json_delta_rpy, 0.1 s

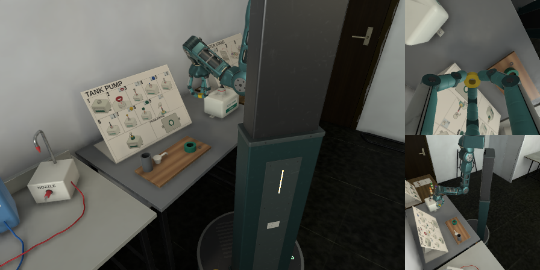R 361 154 194, -1 1 -100, -86 50 1, 22, tips 0 -20 151, 17 10 151, -16 9 151. Base. Camera -737 350 692, 83 -15 -54, -20 -98 -3

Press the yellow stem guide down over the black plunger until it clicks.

{"arm": {"position": {"x": 17.1, "y": -14.1, "z": 5.2}, "grip": 0.05}}
